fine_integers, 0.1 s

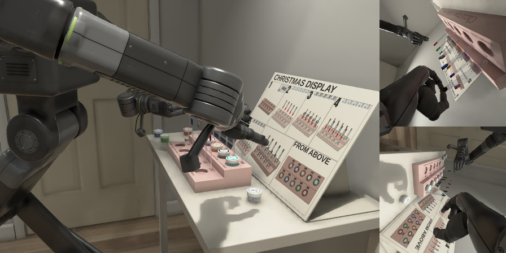R 533 -217 177, 71 50 -50, -58 81 0, 25, tips 15 19 125, 15 75 126, 6 43 74, -10 40 66, -21 39 59. L 362 164 158, 93 36 9, -36 93 -1, 0, tips 18 -37 106, 19 -57 107, 7 -45 63, -10 -42 56, -22 -42 51. Base. Camera 488 -840 367, -13 96 -26, 99 13 0
53289,-21655,17739,-6471,20160,3678,2531,1506,1891,12485,1487,7494,12572,611,4349,7423,-980,4033,6585,-2105,3886,5940,36213,16379,15847,-2799,14599,2838,0,1782,-3696,10571,1864,-5750,10725,671,-4477,6285,-1037,-4213,5608,-2188,-4165,5125,0,0,0

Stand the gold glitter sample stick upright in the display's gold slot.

53291,-21658,17736,-6475,20160,3671,2555,1524,1900,12487,1478,7464,12568,603,4365,7451,-986,4042,6573,-2074,3884,5932,36254,16335,15378,-2800,14599,2834,0,1864,-4264,10290,1952,-5257,10486,671,-4427,6349,-1011,-4203,5612,-2136,-4121,5158,8,1,0
